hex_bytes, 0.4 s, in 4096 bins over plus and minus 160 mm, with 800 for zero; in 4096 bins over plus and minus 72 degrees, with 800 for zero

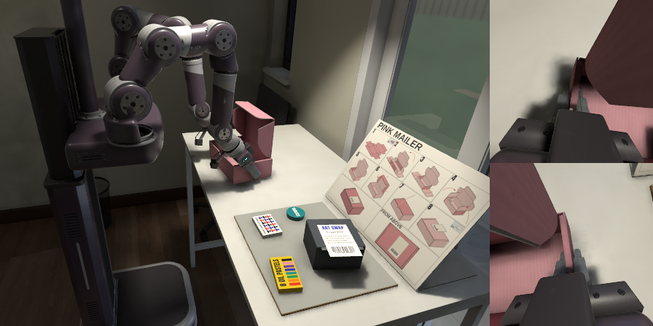R 58 577 1042, 53 81 26, 44 -1 -90, 13. L -29 577 1251, 55 79 26, 44 -1 -90, 13. Base. Camera 1433, 2 46 89, 100 -4 0

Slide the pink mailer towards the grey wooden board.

7F884E8118077FF805FF380485080480C7F9808EC089146E726
